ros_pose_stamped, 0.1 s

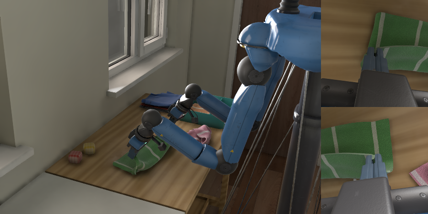R 483 0 99, 48 10 -87, -3 -99 -13, 4. L 504 292 99, 45 -18 -87, -11 -98 14, 4. Base. Camera -154 1469 875, 39 -84 -39, -90 -43 4
right_pose: {position: {x: 0.4832, y: -0.0001, z: 0.0995}, orientation: {x: -0.967, y: 0.031, z: -0.245, w: 0.060}}
right_gripper: {position: 0.0043}
left_pose: {position: {x: 0.5038, y: 0.2923, z: 0.0988}, orientation: {x: 0.967, y: -0.036, z: 0.237, w: 0.083}}
left_gripper: {position: 0.0039}
base: {forward: 0.0000, left: 0.0000, turn_left: 0.000}

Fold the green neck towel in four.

right_pose: {position: {x: 0.4878, y: -0.0022, z: 0.1141}, orientation: {x: -0.965, y: 0.017, z: -0.251, w: 0.071}}
right_gripper: {position: 0.0026}
left_pose: {position: {x: 0.5065, y: 0.2946, z: 0.1132}, orientation: {x: 0.965, y: -0.034, z: 0.245, w: 0.089}}
left_gripper: {position: 0.0021}
base: {forward: 0.0000, left: 0.0002, turn_left: 0.000}
